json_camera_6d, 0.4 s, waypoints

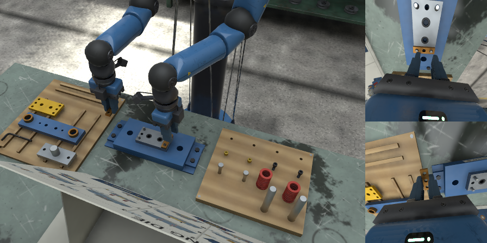R -238 -47 1084, -1 66 75, 94 27 -22, 17. L -37 37 1001, 6 68 73, 45 -67 58, 30. Base. Camera 842, 1 -66 -75
{"right": {"position": [-0.238, -0.047, 1.084], "rotation": [0.346, -0.705, 0.619, 0.938, 0.270, -0.217], "gripper": 0.017}, "left": {"position": [-0.037, 0.037, 1.001], "rotation": [-0.888, -0.297, 0.350, 0.455, -0.672, 0.584], "gripper": 0.030}, "base": [0.000, 0.000, 0.000]}

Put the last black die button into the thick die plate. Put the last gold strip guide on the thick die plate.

{"right": {"position": [-0.168, -0.008, 1.039], "rotation": [0.347, -0.704, 0.620, 0.938, 0.267, -0.221], "gripper": 0.000}, "left": {"position": [0.054, 0.059, 0.985], "rotation": [-0.812, -0.405, 0.420, 0.581, -0.619, 0.529], "gripper": 0.030}, "base": [0.000, 0.000, 0.000]}
